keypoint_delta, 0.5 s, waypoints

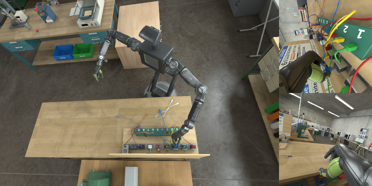R -607 1265 815, 11 79 -61, -54 -47 -70, 22, tips 15 21 124, 15 72 126, 6 43 74, -10 40 66, -21 39 59. L 115 1386 174, -2 64 -76, 99 -8 -10, 4, tips 17 -33 124, 16 -59 126, 6 -45 62, -10 -43 56, -22 -42 51. Base. Camera 1492, -13 89 44, 99 15 0

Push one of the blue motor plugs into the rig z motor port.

R500500500497499496502503502t500499500i500501499m500500500r500500500l500500500 L496510490496501501504500500t501487496i503515494m500500500r500500500l501500500 B500500500
